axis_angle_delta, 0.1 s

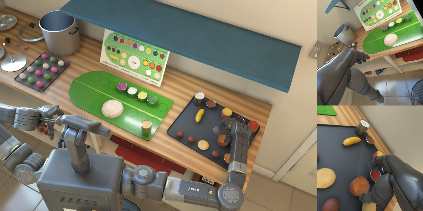R 425 -586 89, 2 1 -100, 100 9 2, 72, tips 15 3 124, 24 90 125, 6 90 125, -10 40 66, -22 39 59. L 223 156 325, 0 0 -100, -100 0 0, 96, tips 15 12 123, 21 -106 124, 4 -106 125, -13 -107 122, -28 -104 102. Base. Camera -357 -304 1307, 60 5 -80, 11 -99 3

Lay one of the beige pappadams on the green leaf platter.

right position: -2.4 -4.6 -0.3; rotation: -0.62 0.78 0.10 0.2; gripper: 7.2; thumb: 0.0 0.0 0.0; index: 0.0 0.0 0.0; middle: 0.0 0.0 0.0; ring: 0.0 0.0 0.0; little: 0.1 0.1 0.0
left position: 0.0 0.0 0.0
